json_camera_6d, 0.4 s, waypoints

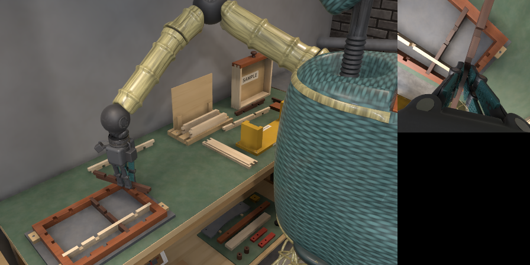R -237 158 1213, 4 86 51, 45 -47 76, 11. Base. Camera 876, -2 -86 -51
{"arm": {"position": [-0.237, 0.158, 1.213], "rotation": [-0.894, -0.196, 0.404, 0.447, -0.469, 0.762], "gripper": 0.011}, "base": [0.000, 0.000, 0.000]}

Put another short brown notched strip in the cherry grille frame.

{"arm": {"position": [-0.342, 0.227, 1.121], "rotation": [-0.758, -0.306, 0.576, 0.652, -0.403, 0.643], "gripper": 0.000}, "base": [0.000, 0.000, 0.000]}
